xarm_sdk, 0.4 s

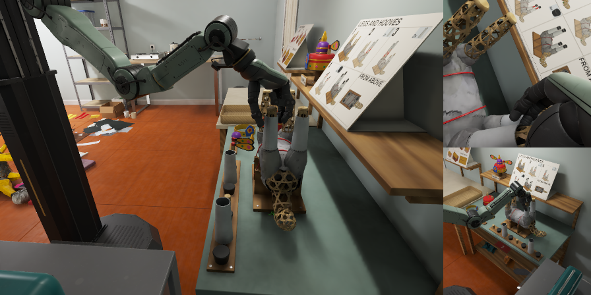R 817 -194 314, 16 -28 -95, 87 49 0, 51, tips 19 21 149, 31 91 150, 8 91 150, -14 49 77. Base. Camera 759 -864 544, -12 89 -43, 99 11 -3
arm.set_servo_cartesian([816.9, -193.6, 314.4, 179.8, 18.5, 119.0])
arm.set_gripper_position(375)
arm.move_thumb(19.0, 21.0, 148.9)
arm.move_index(30.8, 90.9, 150.3)
arm.move_middle(8.4, 90.7, 150.2)
arm.move_ring(-13.8, 49.3, 77.1)
base.move(0.0, 0.0, 0.0)

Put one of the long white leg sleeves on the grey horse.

arm.set_servo_cartesian([815.6, -193.8, 315.3, 179.6, 18.5, 118.9])
arm.set_gripper_position(379)
arm.move_thumb(19.2, 21.1, 148.9)
arm.move_index(30.8, 91.0, 150.2)
arm.move_middle(8.4, 90.9, 150.1)
arm.move_ring(-13.8, 49.1, 78.8)
base.move(0.1, 0.0, 0.0)
